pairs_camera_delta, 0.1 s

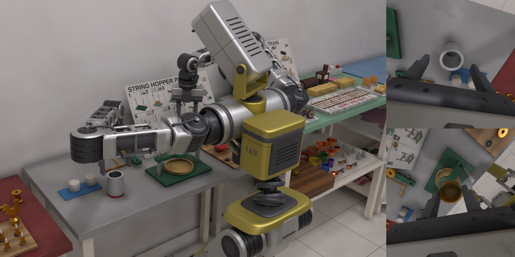R -23 -40 1620, -3 91 42, 100 6 -7, 47. L -262 130 1484, -3 91 42, -79 24 -57, 87. Base. Camera 854, 3 -91 -42

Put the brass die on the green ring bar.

R: position x=-10 y=+49 z=+0 rotation rx=+0.5 ry=-6.5 rz=-2.6 grip=-10 | L: position x=+0 y=+0 z=+0 rotation rx=+0.0 ry=+0.1 rz=+0.0 | base forward=+0 left=+0 turn_left=+0.0
